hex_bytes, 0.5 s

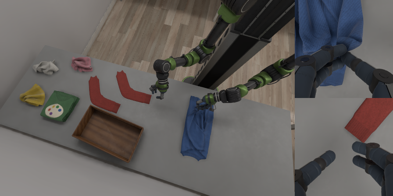R 66 885 345, -24 97 -11, -48 -2 88, 24, tips 0 -21 146, 12 20 146, -12 20 147. L 374 938 273, -30 94 -15, -94 -26 23, 0, tips 0 4 145, 12 -5 147, -12 -6 147. Base. Camera 1835, 1 94 34, 100 -1 0

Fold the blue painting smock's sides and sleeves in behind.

800800800800800800CE28008008008008008008008008007D266F84583D88C649FF6800800800800800800800800800800800800
